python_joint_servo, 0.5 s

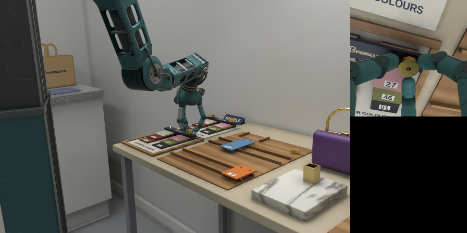R joints -38 14 81 34 -76 118, 374 304 846, 0 -1 -100, 13 -99 1, 27, tips 0 -22 152, 19 11 151, -19 11 152. Torso joints 773. Base. Camera 4 -830 1193, 26 93 -24, 96 -28 -4
arm.servo_j([-0.663, 0.253, 1.422, 0.600, -1.326, 2.057])
arm.gripper.move(0.027)
arm.move_thumb(0.000, -0.022, 0.152)
arm.move_index(0.019, 0.011, 0.151)
arm.move_middle(-0.019, 0.011, 0.152)
torso.move(0.773)
base.move(0.000, 0.000, 0.000)

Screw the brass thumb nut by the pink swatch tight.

arm.servo_j([-0.668, 0.531, 0.965, 0.581, -1.892, 1.024])
arm.gripper.move(0.022)
arm.move_thumb(0.000, -0.019, 0.153)
arm.move_index(0.017, 0.010, 0.152)
arm.move_middle(-0.017, 0.010, 0.153)
